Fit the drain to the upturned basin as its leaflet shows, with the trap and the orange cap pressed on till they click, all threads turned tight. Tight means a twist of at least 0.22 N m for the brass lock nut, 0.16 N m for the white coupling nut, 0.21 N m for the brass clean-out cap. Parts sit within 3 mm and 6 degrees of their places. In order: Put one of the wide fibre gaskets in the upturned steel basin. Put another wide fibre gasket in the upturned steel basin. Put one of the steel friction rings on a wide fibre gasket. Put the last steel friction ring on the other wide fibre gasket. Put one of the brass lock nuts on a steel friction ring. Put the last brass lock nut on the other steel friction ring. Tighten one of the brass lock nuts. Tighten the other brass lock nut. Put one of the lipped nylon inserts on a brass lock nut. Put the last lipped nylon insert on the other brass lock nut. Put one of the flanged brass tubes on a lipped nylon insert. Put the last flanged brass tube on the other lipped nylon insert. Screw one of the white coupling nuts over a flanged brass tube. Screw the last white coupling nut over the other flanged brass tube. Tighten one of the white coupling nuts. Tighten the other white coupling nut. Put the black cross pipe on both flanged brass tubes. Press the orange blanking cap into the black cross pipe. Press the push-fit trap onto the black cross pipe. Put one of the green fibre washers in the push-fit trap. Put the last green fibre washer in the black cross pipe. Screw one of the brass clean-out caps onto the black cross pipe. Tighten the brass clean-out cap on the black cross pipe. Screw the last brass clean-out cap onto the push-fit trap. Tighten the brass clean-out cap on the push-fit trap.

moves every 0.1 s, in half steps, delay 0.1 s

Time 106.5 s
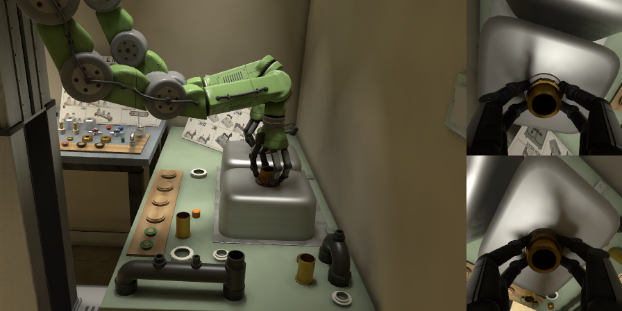C522 R532619514500600499553499415044t519469646i518529646m482530646r482470646e461556482 L530619574500600500401500484043t518529646i518470646m482469646r482530646e455572564

R499496498502606499500 L499496498500608500500
R499498498501604498500 L499496498502606501500
R499498498500604500500 L499496498502606499500
R499496498500606500500 L499496498500606500500
R499498498500606500500 L499496498500606500500
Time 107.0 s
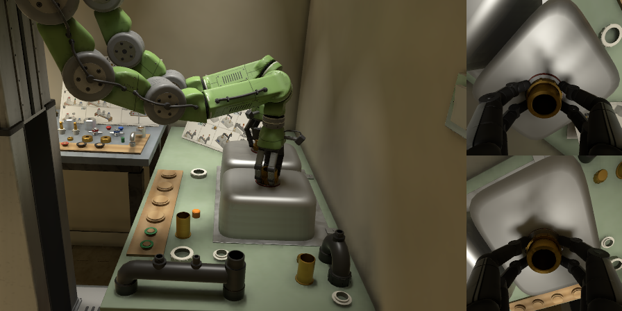C522 R532619514500600500457500409044t519470646i518529646m482530646r482470646e461559482 L530619574500600500433500575043t518530646i518471646m482470646r482530646e455571563

R499498498501604498500 L499496498500606500500
R499496498501604498500 L499496498500608500500
R499498498500606500500 L499496498500608500500
R499498498500606500500 L499496498500606500500
R499498498500604500500 L499498496500606500500
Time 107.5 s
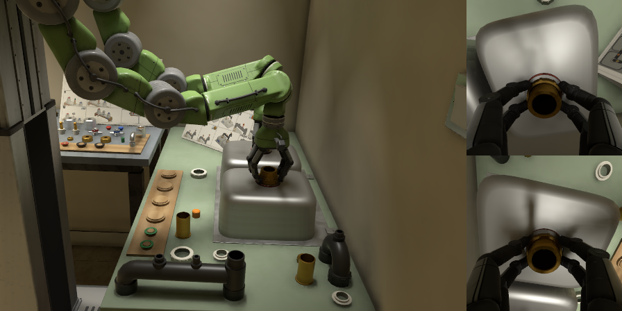C522 R532619514500600500401500487044t519470646i518530646m482530646r482470646e461561482 L530619574500600500528500596043t519530646i518471646m482470646r482530646e455569564

R499498498500604500500 L499498496500606500500
R499498498500598500500 L497498495500598500500
R499498498500562500500 L497498495500562500500
hold
L499496498500504500500
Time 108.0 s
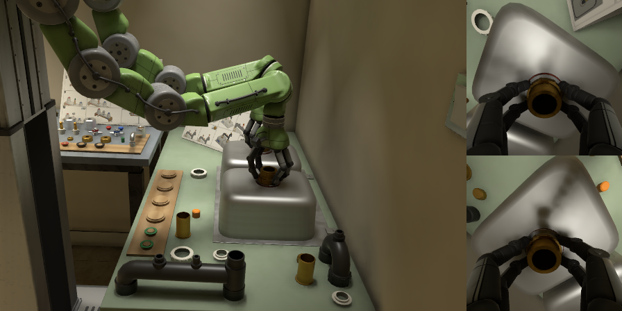C522 R532619514500600500419500559044t519470646i518530646m482530646r482470646e461563482 L530619574500600500587500549043t519530646i518470646m482470646r482530646e454568563

hold
hold
R499498496500522500500t499508498i500486497m500486497r500514497 L499498496500526500500t499491498i500513497m500513497r500486497
R499498496500544500500t499510498i500484496m500484496r500516496 L499498496500550500500t499489497i500516496m500515496r500483496
R499498498500552500500m500483496 L497498497500560500500m500516496
R499498498500552500500 L497498497500562500500
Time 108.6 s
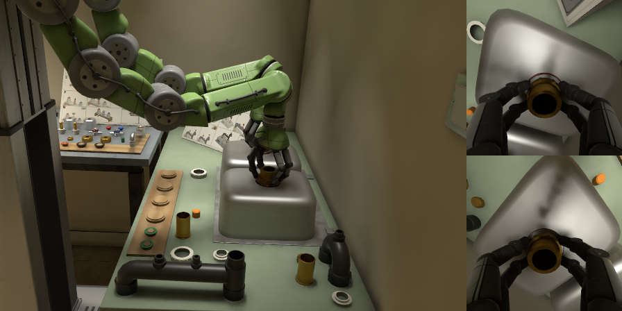C522 R532619514500600500429500570043t518470646i518529646m482530646r482471646e462563482 L530619574500600500594500533043t519529646i518470646m482470646r482530646e454567563

R499498498500552500500 L499498496500562500500
R499498498500552500500 L499498498500562500500
R499498498500552500500 L497498497500564500500
R499498496500554500500 L498498501500564500500m501512497r501487497
R499498498500554500500 L499498502500562500500i501520495m501512497r501487497
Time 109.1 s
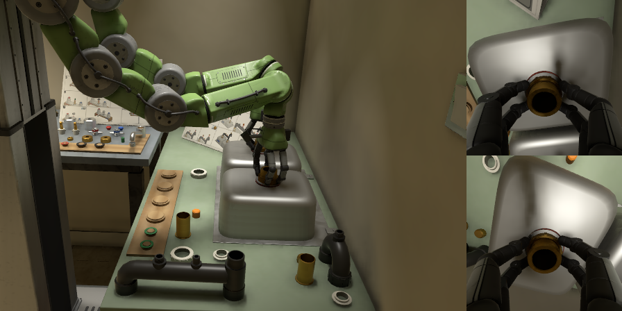C522 R532619514500600500467500595044t518470646i518530646m482530646r482471646e462564482 L530619574500600500597500478046t519530646i518468646m482472646r482528646e454566563

R499498498500554500500 L498498499501558498500
R495498496500554500500 L497498497501540498500i501518495m501515496r501485496
R493498496501550498500t501513496m500487496r500514496
R497498497500532500500t500511497m500484495 Li501519495m501513496r501487496
R499500498500514500500 Li501519495m501512497r501487496
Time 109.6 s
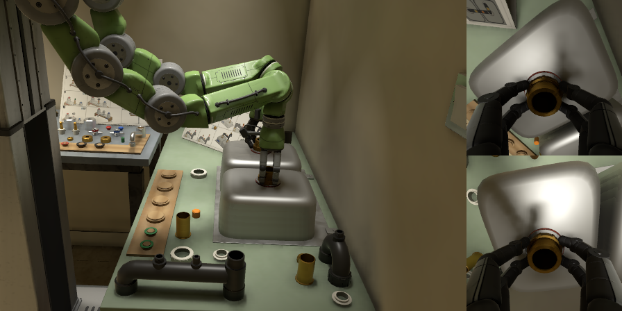C522 R532619514500600500513500599043t518471646i518530646m482530646r482472646e461564482 L530619574500600500582500443046t519530646i518469646m482472646r482528646e453565563

hold
hold
Rt500507498i500487497m500486497r500512497 Lt499491498i501514497m501509498r501490498
Rt500502499i500496499m500495499r500504499 Lt500497499i500505499m500503499r500497499
R499498498t500499500i500501500m500501500r500499500 Lt500501500i500499500m500499500r500501500
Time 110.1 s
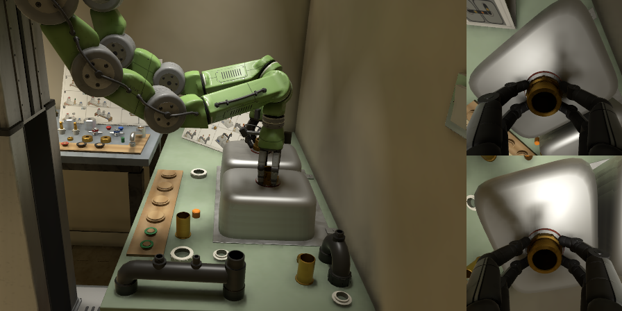C522 R532619514500600500517500599043t518471646i518530646m482530646r482471646e462564482 L530619574500600500582500443046t519530646i518469646m482472646r482527646e454565563

Rt500499500i500501500m500501500r500499500 Lt500501500i500499500m500499500r500501500
Rt500498500i500501500m500501500r500499500 Lt500502500i500499500m500498500r500502500
Rt500498500i500501500m500502500r500498500 Lt500502500i500498500r500502500
R498498499500502500500t500495500i500504500m500505500r500494500 Lt500505500i500496500m500494500r500507500
Ri500504500r500493500 Lt499504500i500496500m500494500r500508500
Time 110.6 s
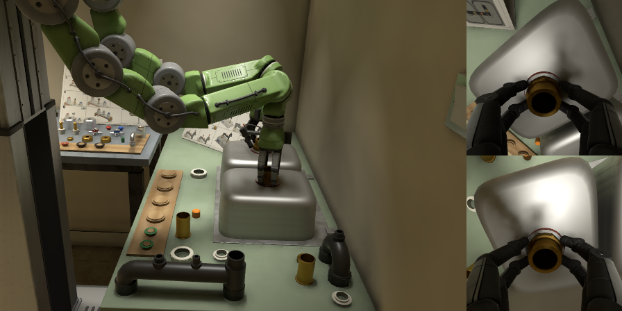C522 R532619514500600500519500598049t518468646i518534646m482533646r482469646e462565482 L530619574500600500581500442051t519533646i518466646m482469646r482530646e454565563

Rm500503500r500495500 Li500498500m500493500
Rt500498501 Lm500497500r500503500
hold
hold
hold
R499484498 L498498499
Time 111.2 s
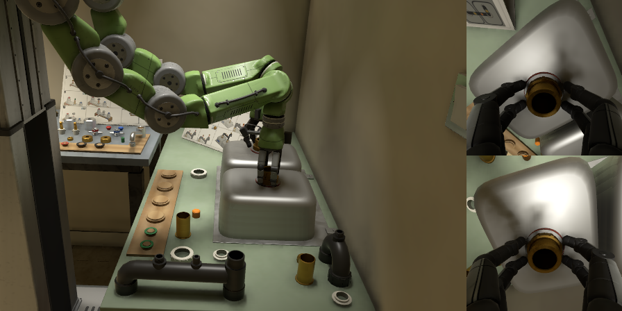C522 R532619514500600500519500598058t518463647i518537646m482537646r482463646e462565482 L530619574500600500581500442058t518537646i518463646m482463646r482537646e454565563

R499468498
R499462498
R498466499
R498478499
hold
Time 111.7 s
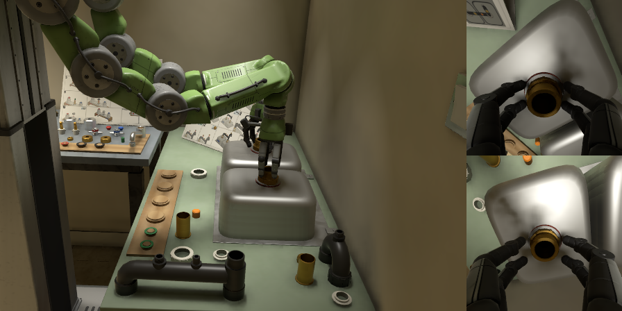C522 R532612514500600500519500598058t518463647i518537646m482537646r482463646e462563482 L530619574500600500581500442058t518537646i518463646m482463646r482537646e454565563

hold
hold
Rt500498501i500502501m500502501r500498501
Rt500489503i500511503m500511503r500489503
Rt500479503i500524503m500524503r500476503
Rt500470500i500531500m500531500r500469500
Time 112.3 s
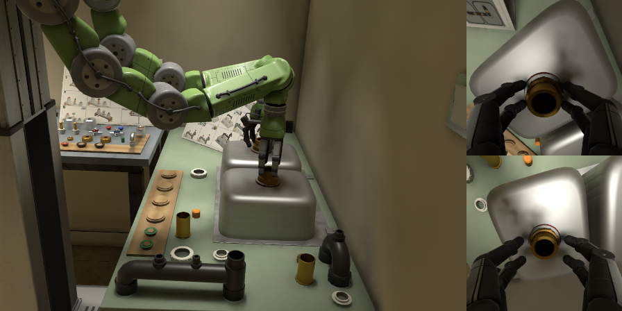C522 R532611514500600500519500598070t518457649i518543649m482543648r482457648e462562482 L530619574500600500581500442058t518537646i518463646m482463646r482537646e454565563

Rt500473497i500527497m500527497r500473497
Rr500484497
hold
hold
hold
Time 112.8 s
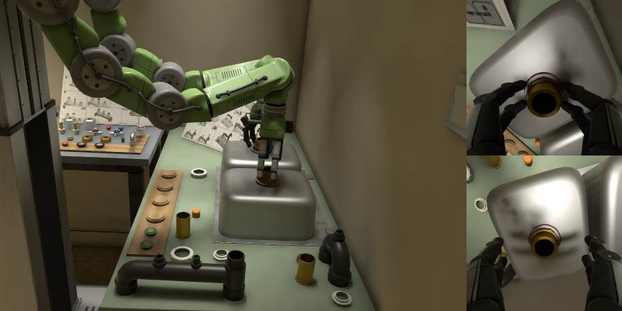C522 R532611514500600500519500598126t518426647i518574647m482573647r482426647e462562482 L530619574500600500581500442058t518537646i518463646m482463646r482537646e454565563

R495496494500498500500t500511500i500494500m500494500r500506500 L499480498
R493494489500494500500t500513500i500489500m500488500r500511500 L498464499
R487492481500490500500i500488500m500488500r500511500 L493454502500498500500
R481490473500488500500t500507500i500489500m500489500r500511500 L484452510500494500500
R477486466500488500500t500506500i500489500m500489500r500511500 L459462531500492500500
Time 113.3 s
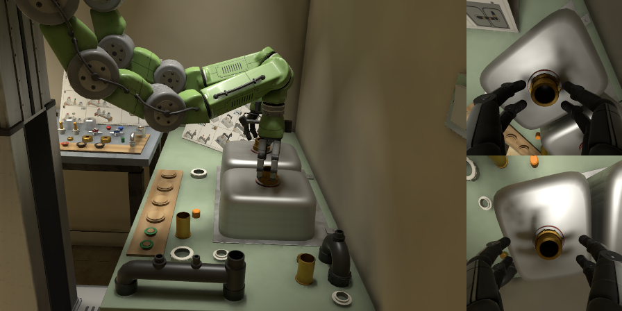C522 R530610511500600500514500599108t518438647i518562647m482562647r482437647e461563481 L530611575501600500582499443058t518537646i518463646m482463646r482537646e454563564

R472486456500488500500i500489500m500488500r500511500 L433474555499490502500
R468486448500488500500t500505500i500489500m500489500r500511500 L413488574501488502500
R463488443500488500500t500506500i500489499m500489498r500511500 L401496585502488501500
R462492440499490502500t500507500i500489495m500488493r500511496 L396500588499490502500
R462496440498488501500t500508500i500488490m500488489r500511491 L396502588499490502500
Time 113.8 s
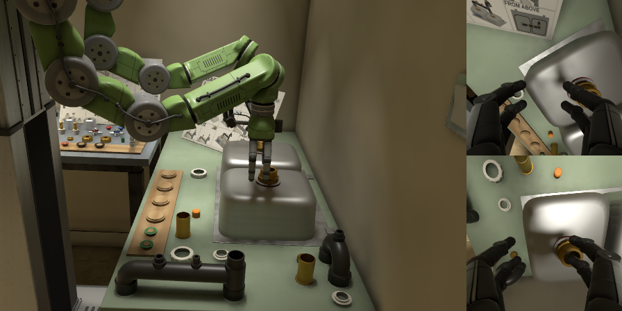C522 R522607499501600501502499600083t518447647i518546646m482545646r482453647e453567474 L509607593501600500587499451058t518537646i518463646m482463646r482537646e440564567

R464502439498488501500t500508498i500487485m500488486r500512485 L398504588501488502500
R464506439499488502500t500509495i500489488m500490490r500511487 L398506588501488502500
R464514441500488500500t500509491i500497493m500497494r500509491 L396506590501488502500
R463520443500488500500t500509489i500497498m500497498r500503497 L396504588501488502500
R464528445498488501500t500512488i500498499r500502499 L402504583501490502500
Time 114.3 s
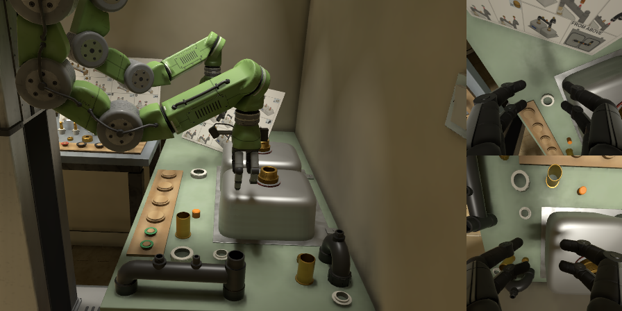C522 R512609483501600500491500600053t518461641i518531631m482530631r482471631e441570466 L482608617501600499592499461058t518537646i518463646m482463646r482537646e425565570

R469536451498488501500t500509495m500497499r500502499 L412504576502490501500
R474546456500488500500t500501503i500493498m500493498r500507498 L435506556502490501500
R476554461500488500500t500495503i500499500m500499500r500501500 L459504533501494502500
R481558467500490500500t500500497 L479502514501496502500
R483562474498490499500t500504494
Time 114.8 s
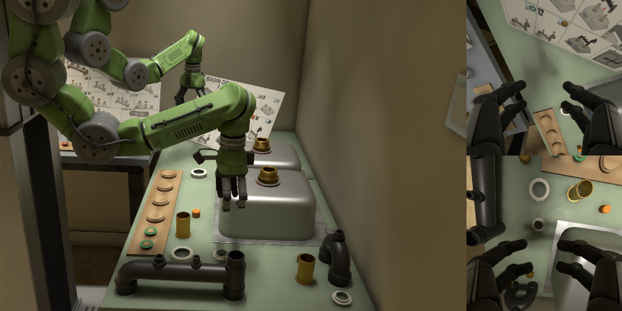C522 R504621471500600500479500598043t518467636i518526630m482526630r482474630e431576461 L465609633501600499595499469058t518537646i518463646m482463646r482537646e420565573

R487564479498488499500
R490564486500488500500t500500499i500497499m500498499r500502499
R493560489500488500500t500501500i500501500m500501500r500499500
R496552493501488498500i500501500
R497542497501488498500
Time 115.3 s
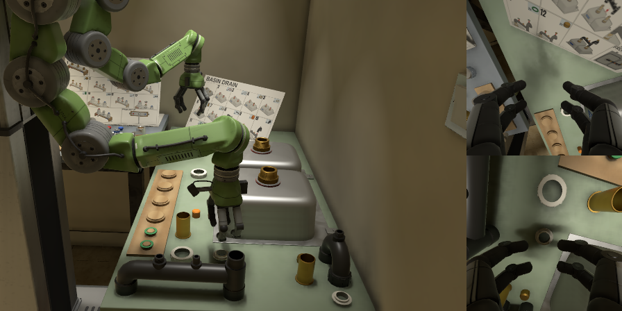C522 R501638467500600500469500595040t518471631i518527630m482527630r482473630e425581460 L465609633500600500595500469058t518537646i518463646m482463646r482537646e420565573

R496532499500488500500 L498498499
R498520499500490500500
R499514498501494498500
R498506499501496498500
hold
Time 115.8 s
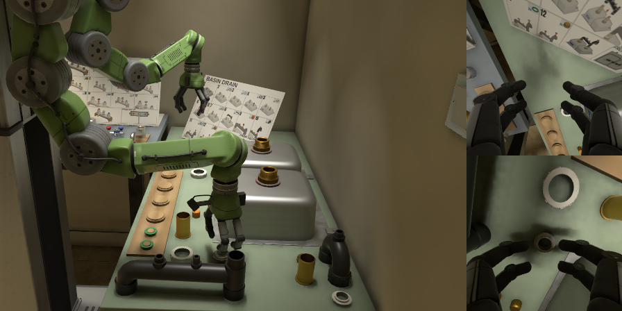C522 R501645466500600500461500592040t518472631i518528630m482528630r482472630e425583460 L465609633500600500595500469058t518537646i518463646m482463646r482537646e420565573

hold
hold
R499500498
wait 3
R498508499
R498522499
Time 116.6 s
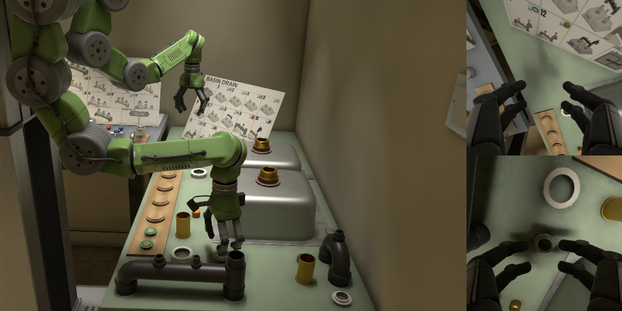C522 R501645466500600500460500592040t518472631i518528630m482528630r482472630e424583460 L465609633500600500595500469058t518537646i518463646m482463646r482537646e420565573

R498536499e502496501 Le500502500
R498540499
R498532499
R498520499
hold
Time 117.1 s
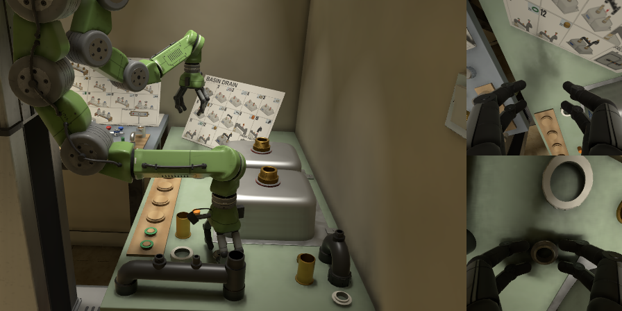C522 R501654466500600500460500592040t518472631i518528630m482528630r482472630e425583460 L465609633500600500595500469058t518537646i518463646m482463646r482537646e420565573

R498502499
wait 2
Rt500503499i500498500m500497500r500502500
Rt500505499i500495500m500495500r500505500
Rt500505500
Ri500495500m500495500r500504500
